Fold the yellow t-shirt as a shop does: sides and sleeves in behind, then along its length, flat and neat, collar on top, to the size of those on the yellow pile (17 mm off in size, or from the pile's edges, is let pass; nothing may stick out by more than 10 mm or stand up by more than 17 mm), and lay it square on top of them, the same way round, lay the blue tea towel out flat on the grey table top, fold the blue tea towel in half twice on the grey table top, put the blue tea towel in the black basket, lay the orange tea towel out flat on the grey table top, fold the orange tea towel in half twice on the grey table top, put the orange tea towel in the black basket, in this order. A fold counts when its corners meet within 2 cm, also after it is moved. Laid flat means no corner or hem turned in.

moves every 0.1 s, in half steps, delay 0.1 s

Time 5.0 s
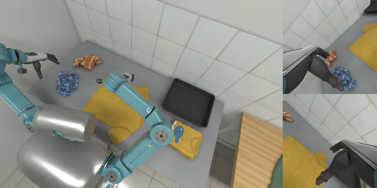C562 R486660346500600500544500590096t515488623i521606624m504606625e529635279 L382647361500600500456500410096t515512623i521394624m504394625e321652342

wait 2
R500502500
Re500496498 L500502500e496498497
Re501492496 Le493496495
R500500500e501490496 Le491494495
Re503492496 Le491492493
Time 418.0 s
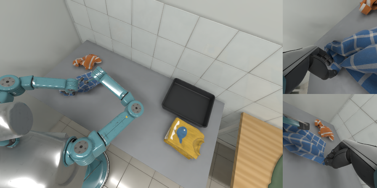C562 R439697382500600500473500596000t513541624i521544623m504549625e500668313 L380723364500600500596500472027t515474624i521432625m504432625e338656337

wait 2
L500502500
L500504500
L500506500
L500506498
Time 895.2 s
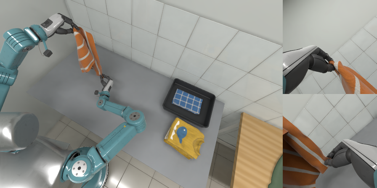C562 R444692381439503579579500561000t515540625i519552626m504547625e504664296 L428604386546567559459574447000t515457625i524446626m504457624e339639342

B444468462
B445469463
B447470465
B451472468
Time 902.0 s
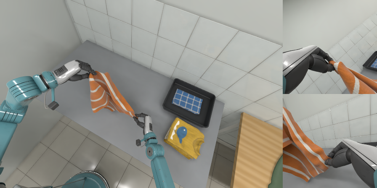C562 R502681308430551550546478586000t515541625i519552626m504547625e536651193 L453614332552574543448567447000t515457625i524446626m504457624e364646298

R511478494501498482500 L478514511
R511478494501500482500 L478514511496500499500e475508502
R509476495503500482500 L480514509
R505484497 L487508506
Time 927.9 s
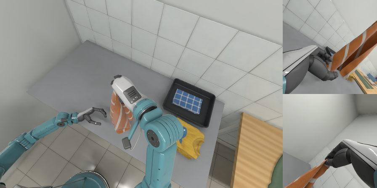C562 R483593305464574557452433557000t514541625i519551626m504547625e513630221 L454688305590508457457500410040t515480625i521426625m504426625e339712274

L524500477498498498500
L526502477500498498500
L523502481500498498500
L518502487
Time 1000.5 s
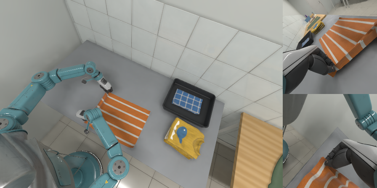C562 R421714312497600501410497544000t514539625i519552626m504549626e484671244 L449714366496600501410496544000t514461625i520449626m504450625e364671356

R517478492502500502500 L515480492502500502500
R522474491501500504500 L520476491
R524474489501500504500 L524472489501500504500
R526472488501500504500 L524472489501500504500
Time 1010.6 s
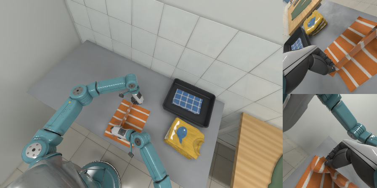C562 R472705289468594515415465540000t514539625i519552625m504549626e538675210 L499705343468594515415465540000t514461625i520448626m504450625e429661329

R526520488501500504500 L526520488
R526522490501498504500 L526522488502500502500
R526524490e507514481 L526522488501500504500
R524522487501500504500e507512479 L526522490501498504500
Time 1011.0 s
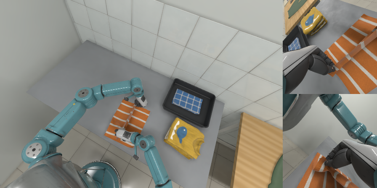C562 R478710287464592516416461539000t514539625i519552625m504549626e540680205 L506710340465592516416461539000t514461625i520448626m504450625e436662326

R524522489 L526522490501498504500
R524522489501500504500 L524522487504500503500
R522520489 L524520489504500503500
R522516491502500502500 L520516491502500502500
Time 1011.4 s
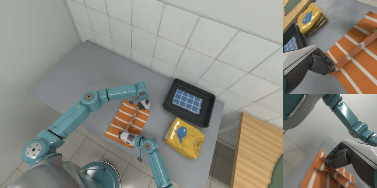C562 R482714284462591517417459538000t514539625i519552625m504549626e541683201 L510714338462591517417459538000t514461625i520448626m504450625e443663322

R515514492502500502500 L515512492
R511510496 L511510496500500502500
R507506497 L508508497
R504504499
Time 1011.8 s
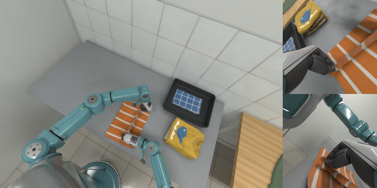C562 R486717283460590518418457538000t514539625i519552625m504549626e541686199 L514717336461590518418457537000t514461625i520448626m504450625e447664319

hold
L500500500
R500500500
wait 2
R502506498502500502500 L502506498502500502500
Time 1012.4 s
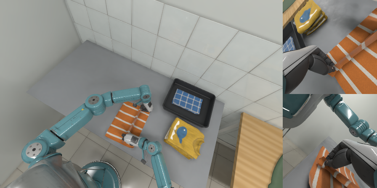C562 R487718282461590518418457538000t514539625i519552625m504549626e541686198 L515718335460590518418456538000t514461625i520448626m504450625e448664318

R505514497 L506512499
R507516497502500502500 L508516497502500502500
R506514499502500502500 L507516497502500502500
R502510498
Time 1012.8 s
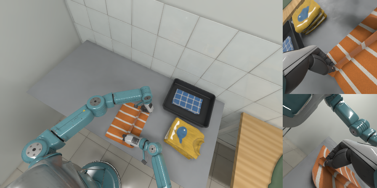C562 R488720282459589519419455537000t514539625i519552625m504549626e541688197 L516720335459589519419455537000t514461625i520448626m504450625e450665316

hold
hold
R500498500t503522492i501487495 Lm501505497
R500496500t503512496i501495498m500501499 L500496500t502489496i501505498m500498499
R500494500t502494499i502512500m500514500 L500494500t501507499i502486501m500486500
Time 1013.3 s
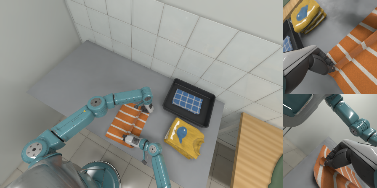C562 R488721282459589519419454537000t514539625i519552626m504549626e540689197 L516721335458589519419454537000t514461625i520448626m504450625e451665316

R500494500t501481499i501520500m500524500 L500494500t501520500i501478500m500482500
R500494500t501477500i501520500 L500496500t501523500i500479500m500478500
R500494500t500482500i500516500m500515500 L500494500i500485499
R500494500t500493500 L500494500t500507500i500494499m500492500
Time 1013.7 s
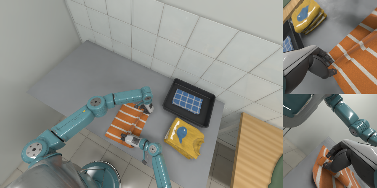C562 R488720282459589519419454537029t515525624i521568626m504569626e541689197 L516720335459589519419454537029t515476625i521430626m504432625e451665316

R500496500i500503500 L500496500
R500498500 L500498500
hold
hold
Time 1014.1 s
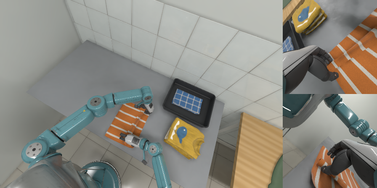C562 R488719282459589519419454537043t515518624i521576626m504576625e541688197 L516719335459589519419454537044t515483624i521424625m504424625e451665316

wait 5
R500500502498500498500 L500500500498500498500
R500500502497500495500 L498498500499500496500
R500498502497500493500 L496498499497500493500
R500498502495500491500 L496500499496500489500
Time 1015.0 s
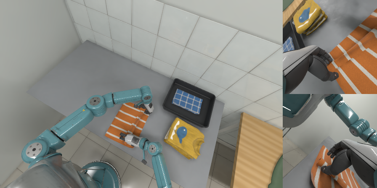C562 R488719282461590518418457538043t515518624i521576626m504576625e541687198 L516719335460590518418456537044t515483625i521424625m504424625e450665317

R499498504494500487500 L496502497494500485500
R497500506492500483500e505466519 L494500497492500483500e460508526
R497500506493500481500 L494498499490500482500
R499500506491500480500 L492500499491500480500
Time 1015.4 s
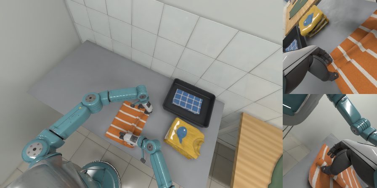C562 R488719283471595514414467539043t515518624i521576626m504576625e542683200 L516719334471595514414467539044t515483625i521424625m504424625e443667321

R499500508490500482500 L492502497491500480500
R499498508491500480500 L492502497491500480500
R497500506491500480500 L492502497489500480500
R499500506491500480500 L492502497491500480500
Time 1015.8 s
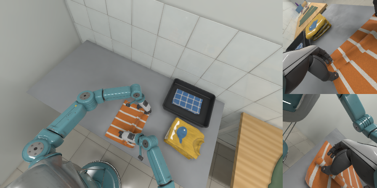C562 R488719284482598508411481541043t515518624i521576626m504576625e541676205 L515719333483598509411481541044t515483625i521424625m504424625e434670326

R499500508491500480500 L492502497491500480500
R499502508490500482500 L493502495490500482500
R499502510492500483500 L493502495492500483500
R501504510492500483500 L493504495492500483500
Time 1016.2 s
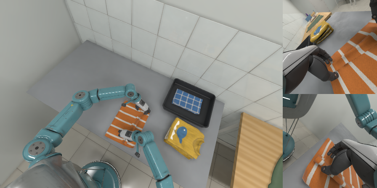C562 R489720285498600500409498542043t515518624i521576626m504576625e539670211 L514720332498600501409498541044t515483625i521424625m504424625e426674328

R501504510492500483500 L493506495492500483500
R501504508492500483500 L493506495490500482500
R499506506492500483500 L494506497492500483500
R504508501494500487500e490482515 L501508496494500489500
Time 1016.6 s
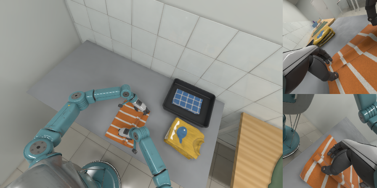C562 R489721287511599495410512541043t515518624i521576626m504576625e535665217 L513721331511599495410512541044t515483625i521424625m504424625e418679329

R511508496e500488502 L509508493497502493500
R517504492 L518506490
R522502489 L522502489
R522502487 L522500489
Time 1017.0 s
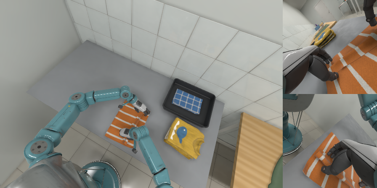C562 R492722286515599493410517541043t515518624i521576626m504576625e534663218 L515722329516598493411517542044t515483625i521424625m504424625e418681328

R522502489 L522500489
R522500489 L520500489e516494498
R522500489 L518500490
R520500491 L517500492
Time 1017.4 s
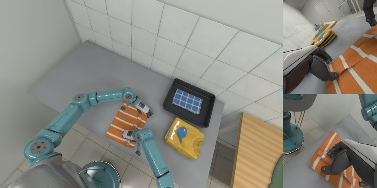C562 R497722284515599493410516541043t515518624i521576626m504576625e537664214 L520722327516599493411517542044t515483625i521424625m504424625e422681328

R517500492 L515500492
R513500494 L513500494
R509500495 L508500497
R507500497 L505500497
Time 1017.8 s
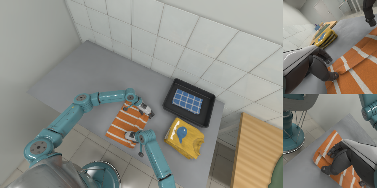C562 R500722282515599493410516541043t515518624i521576626m504576625e539664212 L523722326516599493411517541044t515483625i521424625m504424625e425681327

L502500498
R502500498
hold
hold
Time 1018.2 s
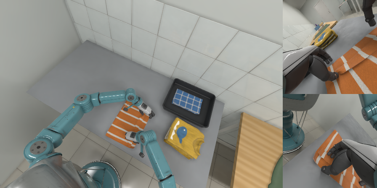C562 R501722282515599493410516541043t515518624i521576626m504576625e540664211 L523722325516599493411517541044t515483625i521424625m504424625e426681327

hold
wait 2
R502500500500500498500 L504502499
R506500499 L507502497
R509500495 L509500495
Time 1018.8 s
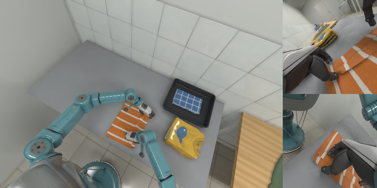C562 R501722282515599493410517541043t515518624i521576626m504576625e540664211 L524722325516599493411517541044t515483625i521424625m504424625e426681326

R513500494 L511500494498498500500t500499500
R513500494 L513500494
R513500494 L515500494
R513500492 L515500492
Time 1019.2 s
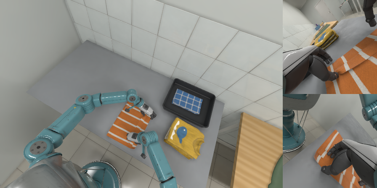C562 R504722280516599493410517541043t515518624i521576626m504576625e541664210 L526722324516598492410518541043t515482625i521424625m504424625e428681326

R513500494500500498500 L513500492
R511500496 L511500496
R507500497 L507500497
R504500499
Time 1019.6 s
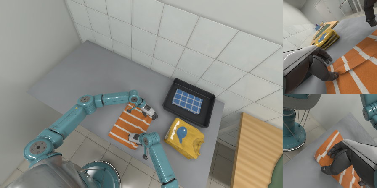C562 R506722279516598493411518541043t515518624i521576626m504576625e542664208 L528722323516598492410518541043t515482625i521424625m504424625e431681325

hold
L500502500
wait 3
L500500500
R500496500 L500496500
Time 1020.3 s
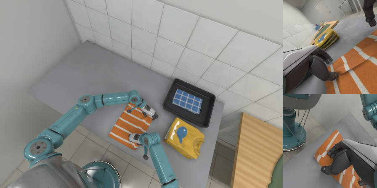C562 R506722279516598493411518541043t515518624i521576626m504576625e542664208 L529722322516598492410518541043t515482625i521424625m504424625e431681324

R498492500 L500492502
R498490500 L497490504
R496488501500498502500 L493488505
R491492505 L489492506
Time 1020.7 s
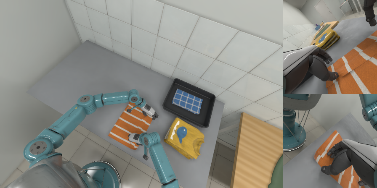C562 R506720279516598493411518541043t515518624i521576626m504576625e542663208 L528721323516598492410518541043t515482625i521424625m504424625e431680325

R487496506 L487496506
R485498508e492490511 L485500506
R483500508 L483500508
R483504508 L482502510
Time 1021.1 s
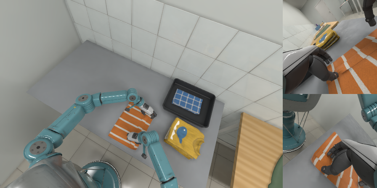C562 R503719280516599493410517540043t515518624i521576626m504576625e541662210 L525720324516598492410518541043t515482625i521424625m504424625e428680326

R487506508 L487506508
R491506507 L491508505
R493506503 L493506503
hold
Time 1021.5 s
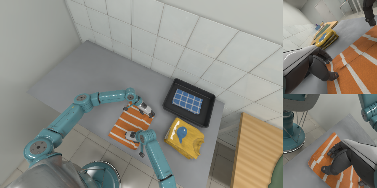C562 R501720282516599493410517540043t515518624i521576626m504576625e539662212 L523721326516598492410518541043t515482625i521424625m504424625e425680327

hold
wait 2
L498500498
R498500498 L499500496502500500500
L497502493
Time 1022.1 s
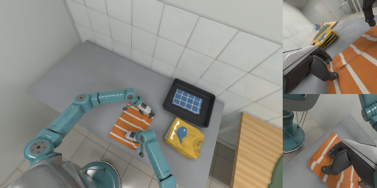C562 R500721282516599493410517540043t515518624i521576626m504576625e539663212 L522721326516598493410518541043t515482625i521424625m504424625e425681327

R498502498 L495500491
R498502498 L495502491
R499502496498502500500 L495502493
L495502491
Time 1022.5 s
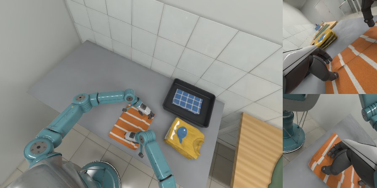C562 R500721281516599493410517541043t515518624i521576626m504576625e540663211 L521721324516598493410517541043t515482625i521424625m504424625e424681327

R498502498 L497502492
R499504496 L497502492500502500500
R501504496 L497504492
R503504496 L497504492
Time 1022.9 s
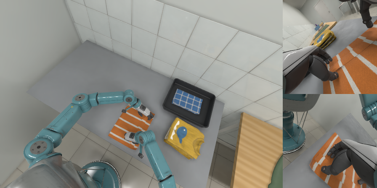C562 R500722280516598492411518541043t515518624i521576626m504576625e540663211 L521722322516599493411517541043t515482625i521424625m504424625e423681327

R503504496 L501504492
R505502497 L505502495
R507500497 L507500495
R508500497 L508500497
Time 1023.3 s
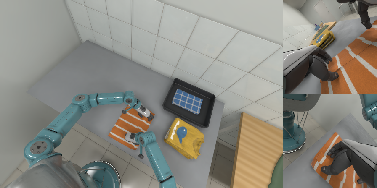C562 R501722280516598492411518541043t515518624i521576626m504576625e540663210 L521723321516599493411517541043t515482625i521424625m504424625e423682327

R507500497 L507500497
L504500499
hold
hold
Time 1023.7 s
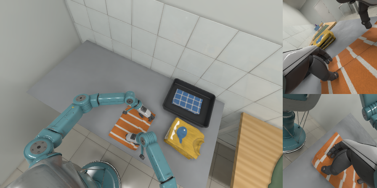C562 R502722279516598492411518541043t515518624i521576626m504576625e541663210 L522722320516599493411517541043t515482625i521424625m504424625e424682327

L500500500
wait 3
R502500500
R502500498502500498500 L500498500
R502498498
L500498498500498500500
L502498498
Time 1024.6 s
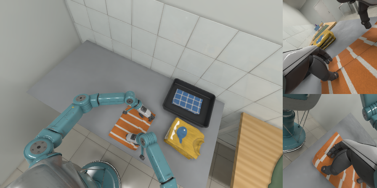C562 R502722279516598493411518541043t515518624i521576626m504576625e541663209 L522722320516599493411517541043t515482625i521424625m504424625e424682327

R500500500 L504500499
R502500498 L505500497
L505500497
R502500498 L504498499
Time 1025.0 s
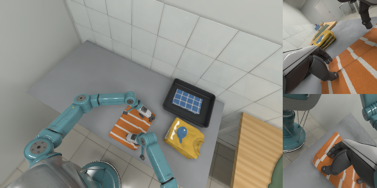C562 R502722279516598493411518541043t515518624i521576626m504576625e541663209 L523722320516599493410517541043t515482625i521424625m504424625e424682327

R502500498 L504500499
R504498499 L507500497e506492501
hold
R504498499 L504498499
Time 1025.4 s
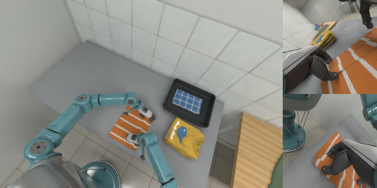C562 R503722279516598493411518541043t515518624i521576626m504576625e542663208 L524722319516599493410517541043t515482625i521424625m504424625e425681326

R504500499 L505498497
R504498499
R504498499 L502498498
R504496499 L502496498
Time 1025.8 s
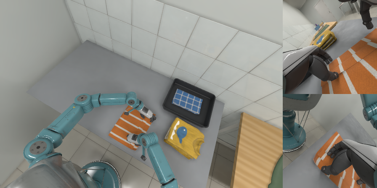C562 R504721278516598493411518541043t515518624i521576626m504576625e542663208 L525722319516599493410517541043t515482625i521424625m504424625e426680326

R505496497 L504496499
L504496499
R502498498
R502498500 L502498498
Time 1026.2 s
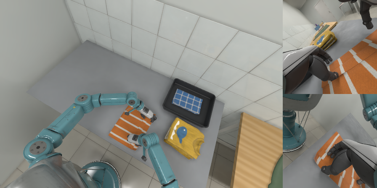C562 R505721278516598493411518541043t515518624i521576626m504576625e542663207 L526721318516599493410517541043t515482625i521424625m504424625e427680326

R502498500
hold
hold
R498498502502500502500t500504500i500496500m500497500 L498498502500500502500t500497500i500502500m500502500
R497498504503500505500t500506500i500494500m500495500 L495498503501502504500t500495500i500504500m500504500
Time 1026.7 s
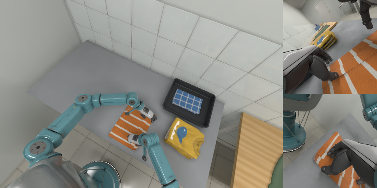C562 R505720278516598493411518541043t515518624i521576626m504576625e542662207 L526721318516599493410517541043t515482625i521424625m504424625e427680326

R495498507503500508500i500494500m500495500 L492496503501502506500t500495500i500504500
R493498509502502510500t500505500i500495500m500495500 L490496502503502507500t500495500i500504500m500504500
R492498511504502511500t500502500m500499500 L489498504503502507500t500496500i500504500m500504500
R492498511507502509500t500508498i500494498m500497499 L491498507503502507500i500504500m500504500
